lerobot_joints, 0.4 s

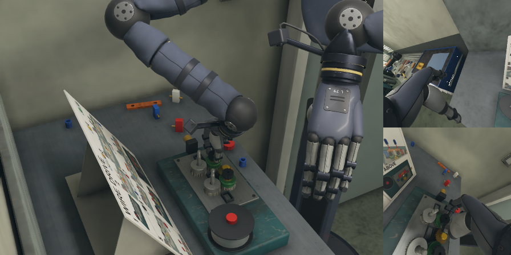R joints 56 56 -106 120 73 -92 -139, 227 -292 974, 0 0 -100, -86 -51 0, 20, tips 14 29 124, 24 65 125, 7 64 125, -10 40 62, -21 39 56. L joints 94 7 -94 101 -123 89 -85, 503 -77 1238, 0 0 -100, -100 0 0, 96, tips 15 12 123, 21 -106 124, 4 -106 125, -13 -107 122, -28 -104 102. Torso joints 931. Camera 1074 -126 1739, -76 -20 -62, -26 97 0
{"right_j1.pos": 55.8, "right_j2.pos": 56.4, "right_j3.pos": -106.2, "right_j4.pos": 120.3, "right_j5.pos": 72.9, "right_j6.pos": -91.8, "right_j7.pos": -139.4, "right_grip.pos": 21, "right_thumb_x.pos": 14.5, "right_thumb_y.pos": 29.5, "right_thumb_z.pos": 123.5, "right_index_x.pos": 24.1, "right_index_y.pos": 64.6, "right_index_z.pos": 125.0, "right_middle_x.pos": 6.5, "right_middle_y.pos": 64.3, "right_middle_z.pos": 124.6, "right_ring_x.pos": -9.7, "right_ring_y.pos": 40.1, "right_ring_z.pos": 62.3, "right_little_x.pos": -20.7, "right_little_y.pos": 39.2, "right_little_z.pos": 56.1, "left_j1.pos": 94.2, "left_j2.pos": 7.3, "left_j3.pos": -93.7, "left_j4.pos": 101.4, "left_j5.pos": -123.5, "left_j6.pos": 89.2, "left_j7.pos": -84.5, "left_grip.pos": 100, "left_thumb_x.pos": 15.0, "left_thumb_y.pos": 12.0, "left_thumb_z.pos": 123.1, "left_index_x.pos": 21.1, "left_index_y.pos": -105.6, "left_index_z.pos": 124.2, "left_middle_x.pos": 4.0, "left_middle_y.pos": -106.2, "left_middle_z.pos": 125.3, "left_ring_x.pos": -12.6, "left_ring_y.pos": -106.9, "left_ring_z.pos": 121.5, "left_little_x.pos": -28.2, "left_little_y.pos": -104.4, "left_little_z.pos": 102.2, "t1.pos": 930.8}

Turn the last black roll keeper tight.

{"right_j1.pos": 49.3, "right_j2.pos": 68.5, "right_j3.pos": -95.7, "right_j4.pos": 114.9, "right_j5.pos": 92.2, "right_j6.pos": -72.4, "right_j7.pos": -119.0, "right_grip.pos": 5, "right_thumb_x.pos": 17.4, "right_thumb_y.pos": 46.3, "right_thumb_z.pos": 118.0, "right_index_x.pos": 22.3, "right_index_y.pos": 55.1, "right_index_z.pos": 122.4, "right_middle_x.pos": 5.5, "right_middle_y.pos": 54.6, "right_middle_z.pos": 121.6, "right_ring_x.pos": -9.7, "right_ring_y.pos": 40.5, "right_ring_z.pos": 58.1, "right_little_x.pos": -20.7, "right_little_y.pos": 39.4, "right_little_z.pos": 53.8, "left_j1.pos": 94.2, "left_j2.pos": 7.4, "left_j3.pos": -93.7, "left_j4.pos": 101.6, "left_j5.pos": -123.5, "left_j6.pos": 89.2, "left_j7.pos": -84.5, "left_grip.pos": 100, "left_thumb_x.pos": 15.0, "left_thumb_y.pos": 12.0, "left_thumb_z.pos": 123.1, "left_index_x.pos": 21.1, "left_index_y.pos": -105.6, "left_index_z.pos": 124.2, "left_middle_x.pos": 4.0, "left_middle_y.pos": -106.2, "left_middle_z.pos": 125.3, "left_ring_x.pos": -12.6, "left_ring_y.pos": -106.9, "left_ring_z.pos": 121.5, "left_little_x.pos": -28.2, "left_little_y.pos": -104.4, "left_little_z.pos": 102.2, "t1.pos": 930.9}
